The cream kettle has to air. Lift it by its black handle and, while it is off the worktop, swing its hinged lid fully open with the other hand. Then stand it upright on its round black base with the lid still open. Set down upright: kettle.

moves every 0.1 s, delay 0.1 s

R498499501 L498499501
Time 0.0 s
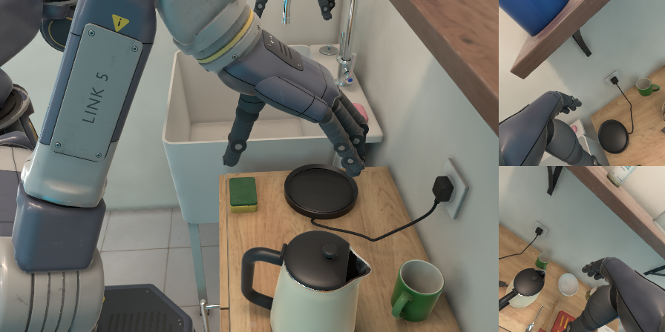C540 R510572342500600500600500504096t515488623i521606624m504606625r487607622l472604602e452584311 L519572435500600500400500496096t515512623i521394624m504394625r487393622l472396602e479570493

Rt507504501i500503499m500501500
R499499501t537527501i501509496m500509499r500504499 L499500501
Rt557557487i503525486m500522495r499513495l497504497
Rt549581466i505530479m500538483r497528485l494509493
Rt509585454i504527478m500534480r496530480l490516486
Rt484559465i503515485m501521484l491516485
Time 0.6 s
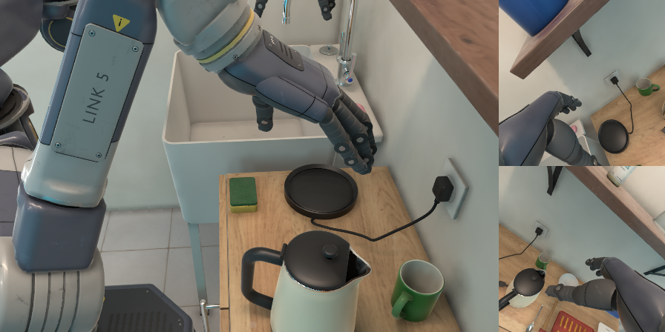C540 R510572342500600500600500504072t575543611i524628612m504631619r486622616l469607601e452584312 L519572435500600500400500496096t515512623i521394624m504394625r487393622l472396602e479570493

Ri501505495m501508492r498509492l495507493
Rt489508496i500499500m500502498l498503497
Ri499482510m500489508r500496504l499502498
Rt502498502i498459510m500464517r502476513l501491505
Rt505495503i497450500m500444510r503453513l504471510
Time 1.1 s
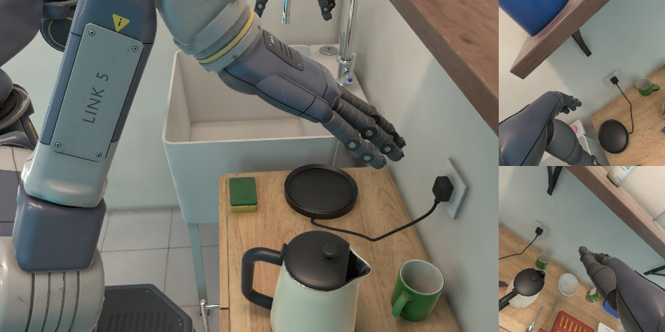C540 R510572342500600500600500504026t559601576i526634608m504649606r483642601l461620590e452584312 L519572435500600500400500496096t515512623i521394624m504394625r487393622l472396602e479570493

Rt505495503i498464491m500451497r503451502l506456504
Rt503497501m500471492r502465494l505465496
hold
Rm500496499r500493496
Rr500497498l501497497
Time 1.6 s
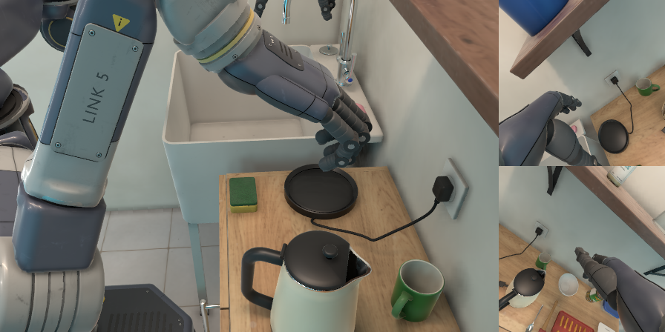C540 R510572342500600500600500504000t564596579i523581605m505586612r487582608l468572594e452584312 L519572435500600500400500496096t515512623i521394624m504394625r487393622l472396602e479570493

Lm500502500
Li498500500m500519499r500511501l500502501
Rt500500501 Li496500500m500544485r500542494l502524507
Li495500500m501554462r502563467l506554496
Lm502539457r503549448l507560468
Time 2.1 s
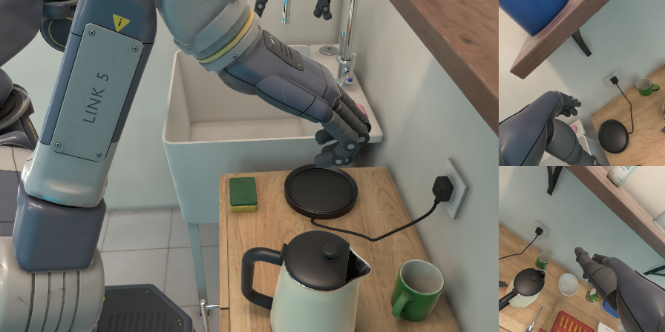C540 R510572342500600500600500504000t565596579i523581605m505584611r487579606l469569591e452584312 L519572435500600500400500496091t515512623i519394624m504418622r487412622l472403606e479570493

Li498500500m502516470l505537455
Lm501504488l501510466
Lm500501494
Lm500500496r500500498l500498495
R499500500501501497500e496503497 Lr500499496l501499497
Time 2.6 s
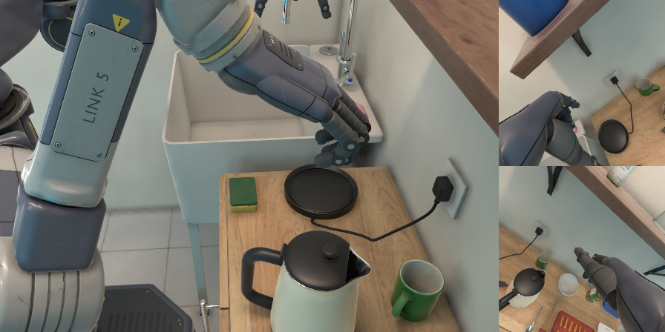C540 R510572342500600500600500504000t565596580i523581605m505584611r487579606l469569591e452584312 L519572435500600500400500496072t515512623i515395624m506456577r490460570l478462563e479570493

R500502498503504494500e492508494
R501504495506507491500 Lr500500498l500500499
R502506493508508488500 L498499501r500500499
R502507493509508486500
R502508494509508486500
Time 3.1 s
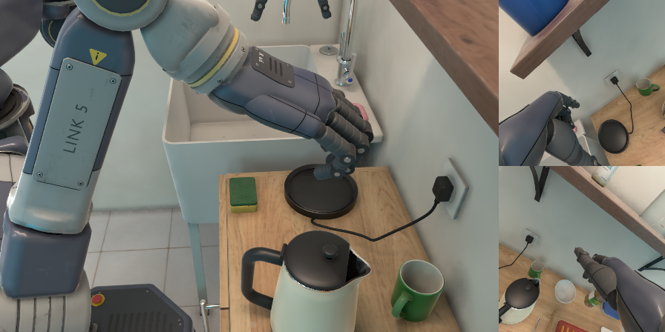C540 R512573340513599507599487495000t565596580i523581605m505584611r487579606l469569591e448591309 L519572435500600500400500496072t515512623i515394624m506456575r490460567l479461560e479570493

R502509495509509486500
R501509495509509486500e487536499
R500510496510508486500e485537501
R500511496510508486500e487540505
R500512497510508486500
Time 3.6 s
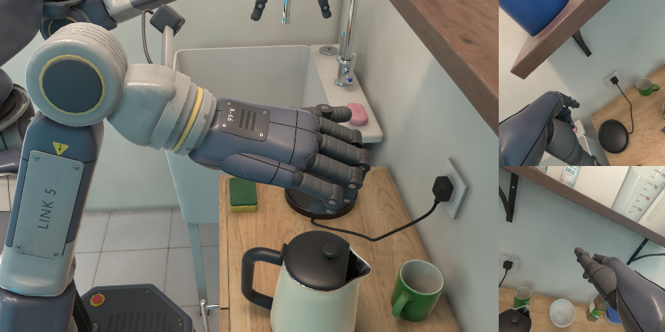C540 R515579336544588520589462473000t565596580i523581605m505584611r487579606l469569591e440615308 L519572435500600500400500496072t515512623i515394624m506456575r490460566l479461560e479570493

R499513498510508486500
R498514499510507486500
R498515499510507487500
R498516500510508487500
R497517501510507487500
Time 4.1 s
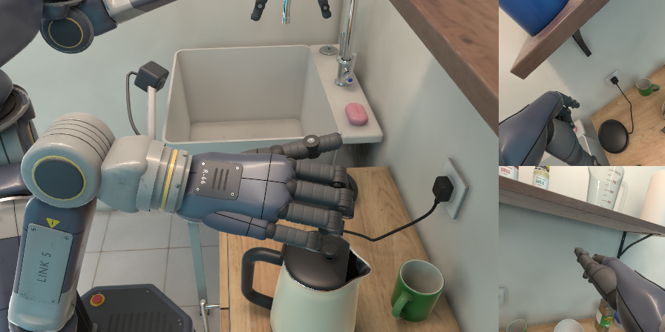C540 R516586335568568527571448453000t565596580i523581605m505584611r487579606l469569591e433639319 L519572435500600500400500496072t515512623i515394624m506456575r490460566l479461560e479570493

R496518502511507486500
R495519502511507486500
R495520504511507487500
R495522505511506487500
R494523506511506487500
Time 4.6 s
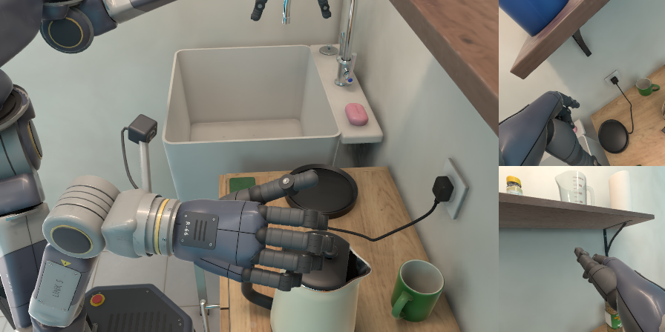C540 R514596336586543528549444434000t565596580i523581605m505584611r487579606l469569591e422662347 L519572435500600500400500496072t515512623i515394624m506456575r490460566l479461560e479570493

R493525507512506487500
R493526508513506487500
R492528509513506487500
R492530512513505487500
R491532514513505488500
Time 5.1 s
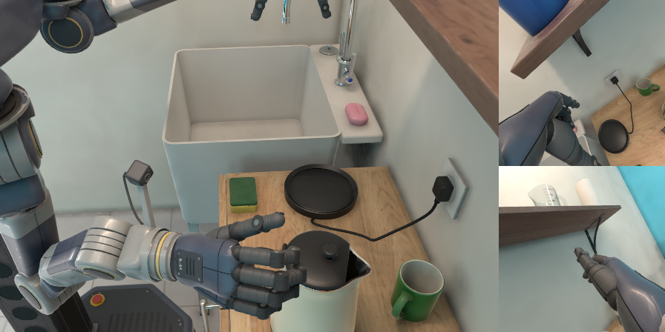C540 R512607339596517524529450419000t565596580i523581605m505584611r487579606l469569591e408668378 L519572435500600500400500496072t515512623i515394624m506456575r490460566l479461560e479570493

R491530512512505490500
R492524509509504493500
R493521508508503495500
R494520507507502496500
R493523510508503496500
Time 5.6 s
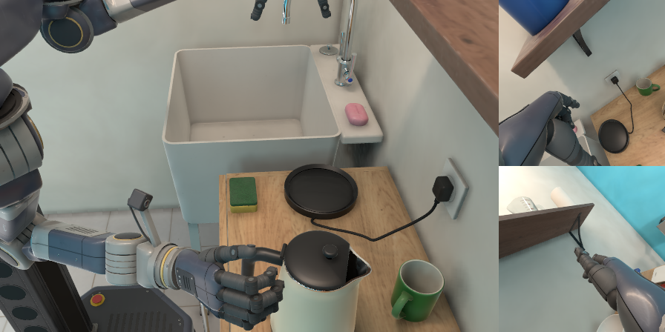C540 R508621345598496517515463408000t565596580i523581605m505584611r487579606l469569591e390662393 L519572436500600500400500496072t515512623i515394624m506456575r490460566l479461560e479570493

R491533518511504495500
R490543525514504495500
R490546529514503497500
R493545530513503501500
R498544531512503506500
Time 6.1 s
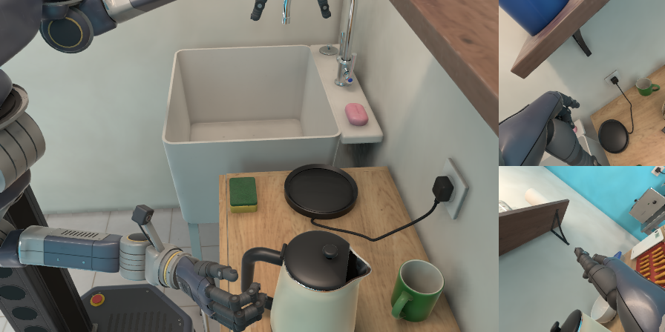C540 R504643356599486508506485401000t565596580i523581605m505584611r487579606l469569591e376658387 L519572436500600500400500496072t515512623i515394624m506456575r490460566l479461560e479570493

R502540529510502509500
R504530524507501510500
R505519517504500509500
R503508508502500505500
R500501502
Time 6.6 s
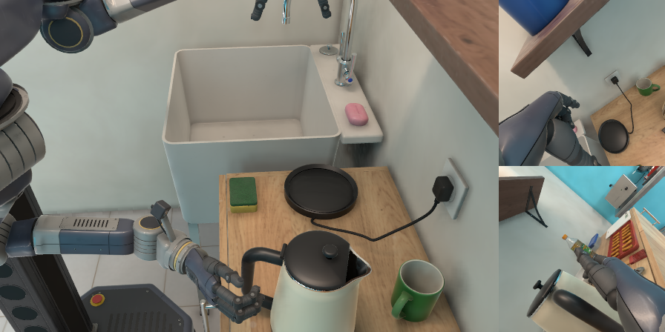C540 R506659368600499503503499400000t565596580i523581605m504584611r487579606l469569591e378658390 L519572436500600500400500496072t515512623i515394624m506456575r490460566l479461560e479570493

hold
hold
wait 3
R498499499
hold
hold
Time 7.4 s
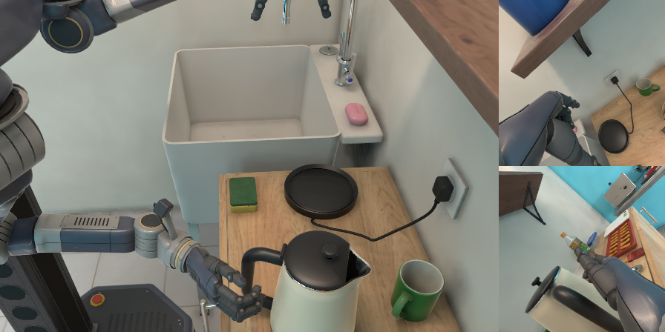C540 R506660368600500503503500400000t565596580i523581605m504584611r487579606l469569591e378657391 L519572436500600500400500496072t515512623i515394624m506456575r490460566l479461560e479570493

R503499508
R507499516
R508499519
R508499520500499500500i500489494m500487493r501488493l501491495
R506499519i500487493m500485492r501486492l501489493
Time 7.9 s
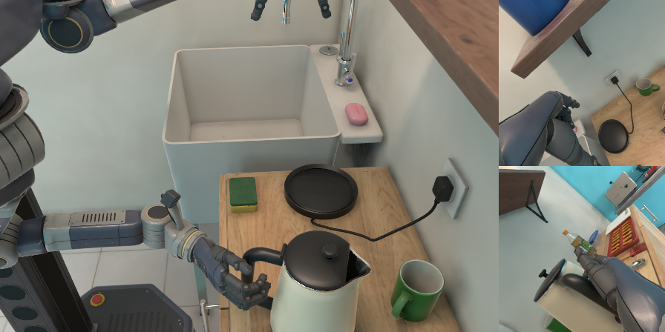C540 R509660376600500503503500400000t565596580i523577604m504581610r487575604l469566590e382660390 L519572436500600500400500496072t515512623i515394624m506456575r490460566l479461560e479570493

R504499516i500488492m500487492r500487492l501490493
R501499510i500490491m500489490r500489490l499502502
Ri500491491m500490490r500491490l499505504
Ri500498498m500498498r500498498l500498498
R499500501i499498498m501498498r500498498l501497498
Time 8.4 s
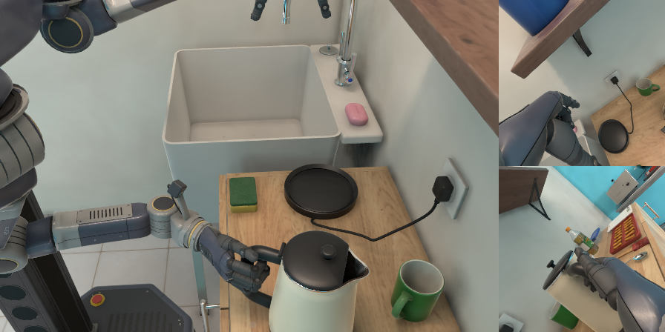C540 R510659380600500504504500400000t565596580i523561591m504562595r487557590l469562587e384661389 L519572436500600500400500496072t515512623i515394624m506456575r490460566l479461560e479570493

Ri499498497m501497497r500498497l501497498
Rl500497498
Ri500497496m500497496r500497496
Ri500497496m500497496r500498496l500497497
hold
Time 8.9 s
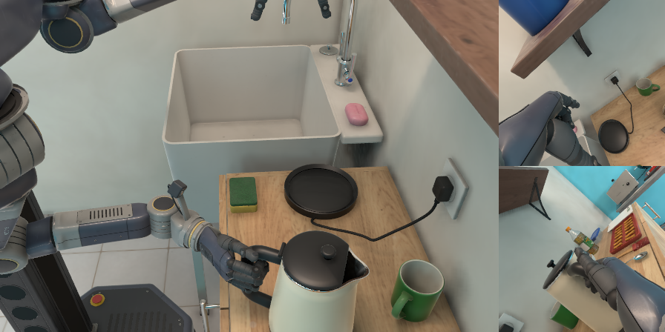C540 R511659380600500504504500400000t565596580i522558587m505558591r487554586l470558584e384661389 L519572436500600500400500496072t515512623i515394624m506456575r490460566l479461560e479570493

Ri500498497m500498497r501498497
Ri500498497m500498497
Ri500498497m500498497r500498497
Ri500498497m500498497 Lt500496501i500504501
R498499499501502500500i500498497m500498497r500499497 L499500499501503498500t500488502i500511502
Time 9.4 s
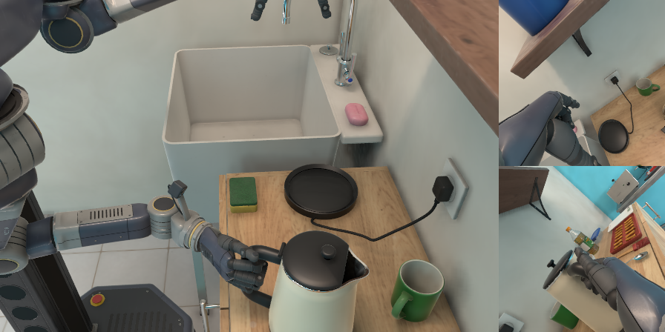C540 R511659380600500504504499400000t565596580i522554584m505555586r488552581l470557583e384661389 L519572436500600500400500496070t515511623i515396624m506456575r490460566l479461560e479570493

R499499498501503500500i500498497m500498497r500499497 L499501497501506497500t500489501i500512501
R500500497501504500500i500498497m500498497r500499497 L499502495502508496500t500488500i500513500
R500500497501504500500i500498497m500498496r500499497 L500503494503510495500t500490500i500511500
R500500496500504500500t499500500i500498497r500499497l500499499 L500504493503511494500t500489500i500510500
R500500496500504500500i500498497m500499496r500499497 L500505493503512494500t500495500i500505500
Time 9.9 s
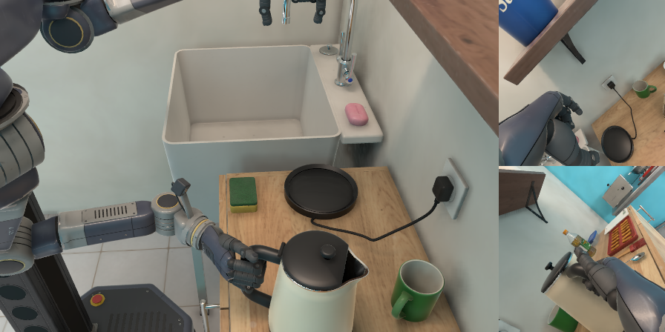C540 R511659379600500498498500400000t565596580i522551581m505552582r488550578l470556583e387662389 L520574434507600503401507510044t515494625i515414625m506456575r490460566l479461560e479572494

R500500496501503500500i500499497m500499496r500499497 L500505492504512494500t500497500i500503500
R500500496501503500500i500499497m500499497l500499499 L500506492504511493500t500501500i499500500
Ri500499497m500499497r500499498l501498498 L500507491504511493500t500491499i500510499m500500499r500500499l500500499
Ri500499497r500499498l501498497 L501507491504511494500t500498500i500501500r499500500l501500500
Ri500499497m500499496r500499497l500499499 L501508491504511494500t500492499i501508499r500500499l500500499
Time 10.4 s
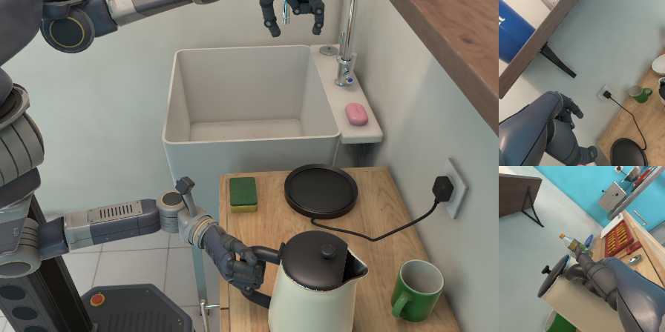C540 R512659378600500493493501400000t565596579i522549579m505549579r488548576l470555581e389663388 L521577430520598507407517532031t515486624i515423625m506456574r490460566l479461559e479577497

Ri500499497l500499499 L501509491504511493500t500502500i500496500r500500501l500500501e500509507
Ri500499497r500499497l500499499 L500509491504511493500m500500501e499506508
Ri500499497m500499496 L500510491505511494500e500509506
Ri500499497r500499497l500499499 L501511491505511493500e500510505
Ri500499497l500499499 L501511491505511493500r500500499e500511505
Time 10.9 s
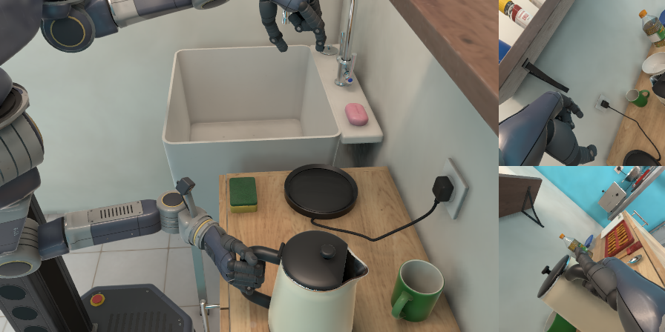C540 R512659377600500493493501400000t565595579i522547577m505547576r488546574l470554579e390663388 L523583424536593510420525554034t515487624i515420625m506456575r490460567l478461560e480582500

Ri500499497m500499496r500499497 L501512491506510493500l500500499
Ri500499497l500499499 L501513491506510494500
Ri500499497 L500513491506511494500
R498499500500500499500i500499497m500499496r500499497 L501513491506510493500
R498495501496500495500i500499497l500499499 L501514491506510493500
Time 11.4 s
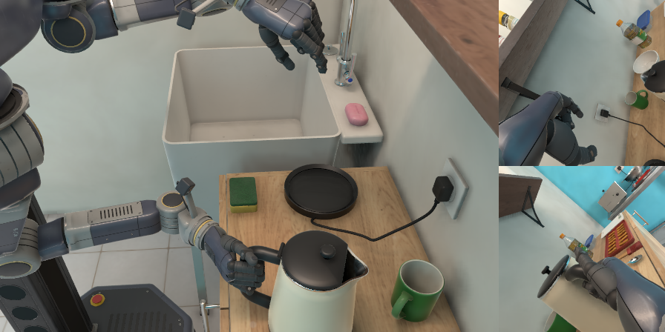C540 R512659377600500493493500400000t566595579i522546576m505545574r488545572l470553579e389663388 L524589420548587512434527570034t515487624i515420625m506456575r490460566l478461559e480586502

R498490501492500490500i500499497 L501515491507510494500
R499478500492502489500i500499497m500500496r500500497l500499499 L501515492507510494500
R500468499494503491500i500499497r500500497l500499499 L500515491507510494500
R502462504495501494500t496502499m500500496 L500516492508509494500
R504463512496498496500t495502499i500499496r500500497l500499499 L500515492508509494500
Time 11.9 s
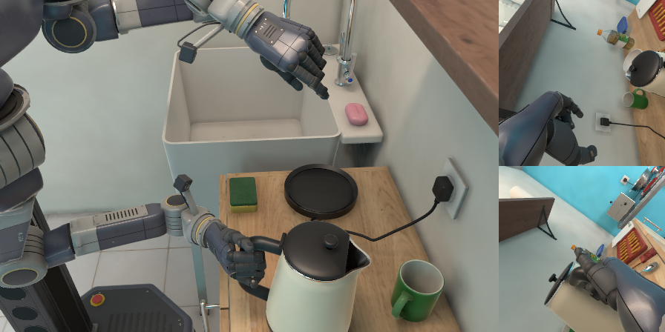C540 R512650377599485491490491401000t564596580i522544575m505543570r488542569l470551577e393665385 L526598415560579513451523584034t515487624i515420625m506456575r490460566l478461559e480591503

R507474524498492497500t495502499m500500496r500500497 L500516492508510495500e500503501
R509486534499486497500t495502499l501499499 L500517492509509495500e500502501
R510493539499482498500t495502499m500500496r500500497l501499499 L501516493509509495500e500502499
R510496539499481498500i500500496l500499499 L501516493509509496500
R509497534499484498500i500500497m500500496r500500497l500499499 L500516494509508497500
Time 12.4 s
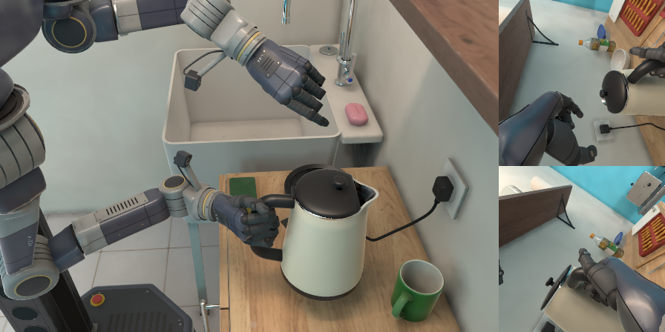C540 R517641394598483513511489401000t556599578i522543573m505541567r488541566l471550576e398666380 L528606410570570515468512594034t515487624i515420625m506456575r490460566l478461559e480593502

R507499527499488498500i500500497l500499499 L499515494509507497500
R503498515499493498500t499500500i500500497m500500496r500500497l500499499 L499511495507506498500
Rl500499499 L499507496505505498500
Ri500500497m500500496r500500497l500499499 L499504499503502499500
Ri500500497l500499499
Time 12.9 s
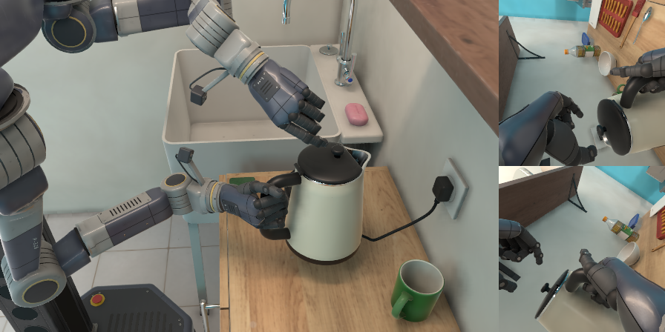C540 R520641404594482528526488404000t554600578i522542571m505539564r489539563l471549574e401667377 L528613408574565516479500598034t515487624i515420625m506456575r490460566l478461559e480594501

R498498499500500498500m500501496r500500497l500499499 L498499500500500500500
Ri500500496m500501496l500499499
Rr500500497l500499499
Rm500501496l500499499
R499498500500500498500i500500497r500501497l500499499
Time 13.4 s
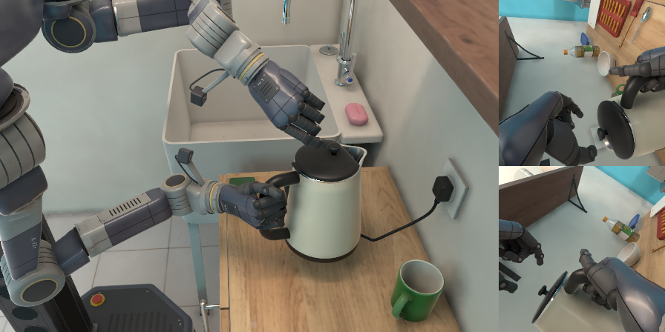C540 R520641404594482528526488404000t554600578i522540569m505538561r489537561l471547573e401667377 L528613408574565516479500598034t515487624i515420625m506456575r490460566l478461559e480594501

Ri500500497l500499499 L498498501
R498497500i500500497m500501497r500501497l500499499 L497498501
Ri500500496m500501497l500499499
Rm500501497l501499499
Rm500501496r499501497l501499499
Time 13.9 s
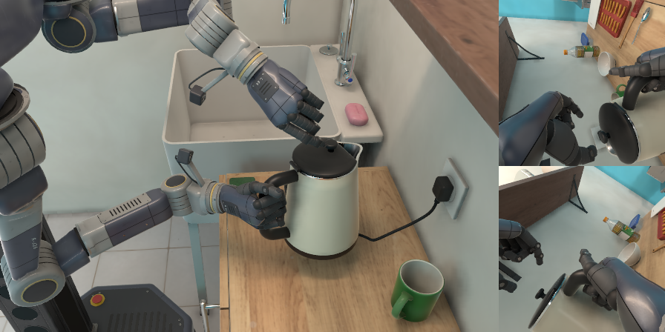C540 R520641404594481528526487404000t554600578i522539568m505537560r489537560l471546572e401667377 L528613408574565516479500598034t515487624i515420625m506456575r490460566l478461559e480593501

Ri500500496l500499499
Rr500501497l500499499 L500503502499499499500t500499500
Rm500501496r500501497l500499499 L504512507498498498500
R499498500501500499500t502500501i500500496m500501497l500499499 L508518510498497497500t500498500i500502500
Rt505498501r500501497l500499499 L510520510498497497500t500491500i500509500m500500498r500500499l501500499
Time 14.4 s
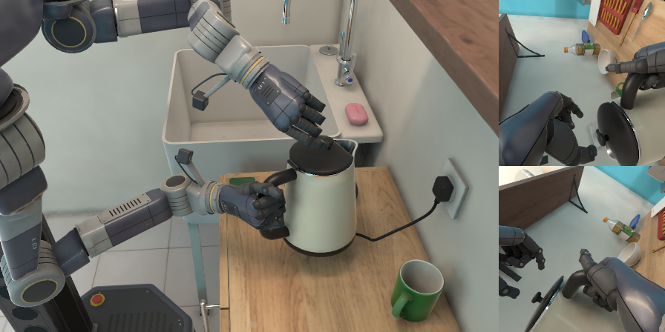C540 R520641404594482528526487404000t555599578i522538566m505536557r489535558l471544570e401667377 L530617410575564517476503597033t515487624i515420625m506456575r490460566l478461559e479598503

Rt507497501l500500499 L511519508498497498500t500495500i500505500m500500499r500500501l501500500e496513508
Rt507497501r500501497l500500499 L511516506t500496500i500504500r500500501
Ri500501496l500500499 L508511503i500502500m500500501
Rr500501497l500500499 Lt500494499i501507499m500500499r500500498l500500499
Rl500500499 Lt500492499i501508499m500500497r500500497l500500498
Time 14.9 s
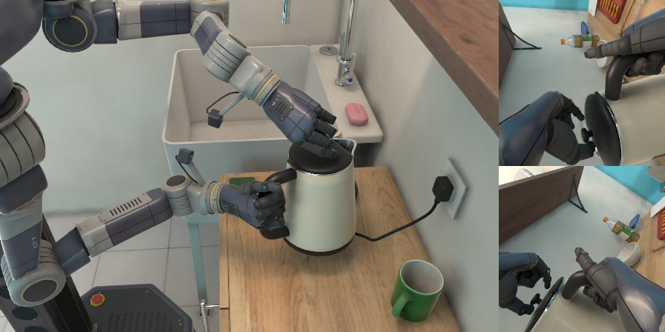C540 R521641404594482528526487404000t565595580i522537565m505536557r489535557l471544568e401667377 L536625413576563518474505596023t516480624i516428625m506456574r490460566l479461559e478602505

Rr499501497l500500499 Lt500490499i500508499r500500497l500500497
Rl500500499 L498499500t500491499i500507499m500500497r500500497
Rr500501497 Lt500490498i500508499m500500497r500500497l500500498
Rl500500499 Lt501489497i501508498m500500497l500499498
Rr500501497 Lt501489497i501508498m500500498r500499498
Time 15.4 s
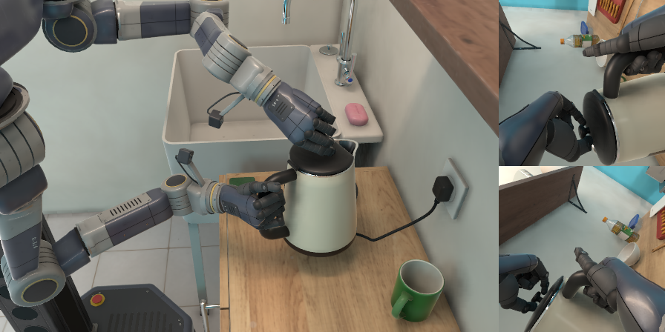C540 R520641404594481527525488404000t565595580i522537565m505536557r488534555l471544568e401667377 L536625413576563518474505596008t515471623i516440623m506456569r490460561l479461556e478602505

Lt501489498i501507498m500499498l500499498
Rl500500499 Lt501489497i501508498r500499498
Rr500501497 Lt501487496i501509497m500500499
Lt501485496i501511496m500500499r500499498l500499499
Lt501484496i502512496m500500499
Rl500500499 Lt502483495i503514495m500499498l500500499
L498498499t502482494i503516494r499499499
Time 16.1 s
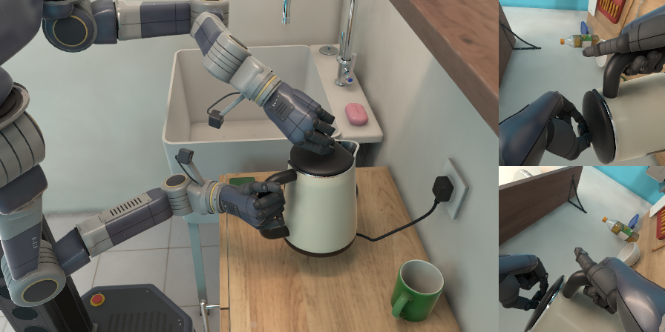C540 R520641404594481527525488404000t565595580i522537565m505535557r488534554l471544567e401667377 L536625413576563517474505596003t515467623i516442623m506456565r490458558l478459553e478602505

Rr500501497 L497493499501500499500t502481493i503517493r499499498l500500499
L494487498503500499500m500500499
L490482496505499499500
L487479494505498499500
Rl500500499 L483479492506498499500
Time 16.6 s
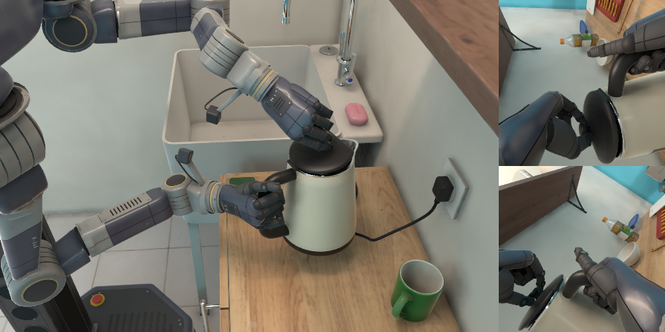C540 R520641404594481527525489404000t565595579i522537565m505535557r489534553l471543567e401667377 L534620413577560521473501596003t517467624i519443624m506455563r490457556l478459551e480597503

L479479491506497499500
L476481488505496499500e506478478
L474485487505495499500
L475489488504495498500
L476492489503495498500
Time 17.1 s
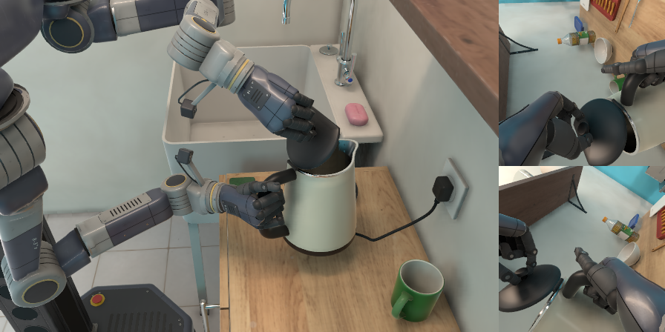C540 R520641404594481527525488404000t565595579i522537565m505535557r489534553l471543567e402667377 L523611408577555533466492594004t516467623i519441624m506455563r490457556l478459551e482588491

L479496490502496498500
Ri500501496 L483498491501497498500
L488498494t504482494
R499499501
hold
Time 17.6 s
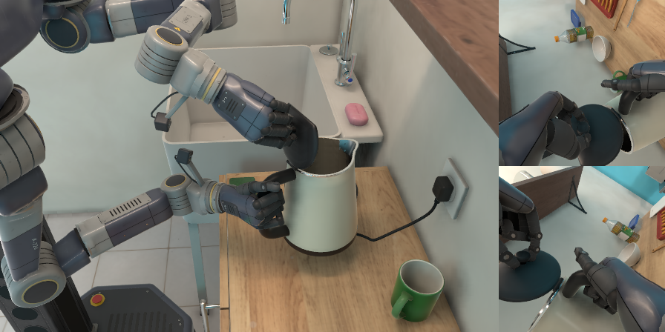C540 R520641403594481527525488404000t565595579i522537564m505535557r489534553l471543567e401667377 L516611405576551540459490591004t514466623i519439625m506455563r490457556l478459551e483586484

Lt506483494i500521491
hold
L495497497
L493497496499500500500
L493497496
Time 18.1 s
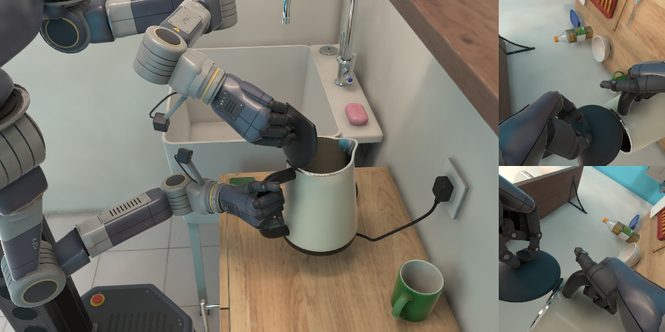C540 R520640403594481527525488404000t565595579i522537564m505535557r489534553l471543567e401667377 L516611405576551540459490591005t514467623i516439625m506455563r490457556l478459551e483586483

L493498497499500499500
hold
hold
hold
Lt504490497i501512496
Lt500499500i500501500
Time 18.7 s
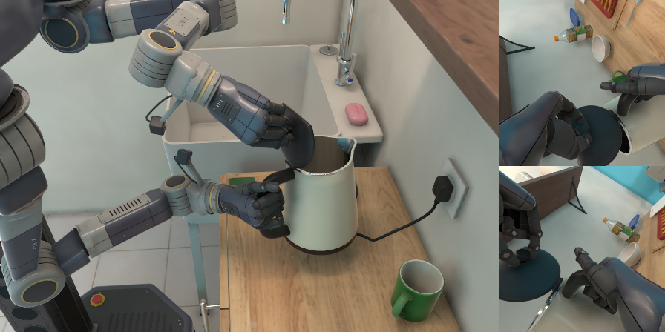C540 R520640403594480527525488404000t565595579i522537564m505535556r489534553l471543567e401667377 L515611405576550541458490590005t514467623i516439625m506455563r490457556l478459551e483586482

Lt500501500i500499500
Ri500501497 L496497498t500502500i500498500
Rr500501497l500500499 Lt500502499i500497499
L497498499500500500500t501504499i500494499m500500502r500501502l500500501
Ri500501496 Lt502507500i500492500m500502504
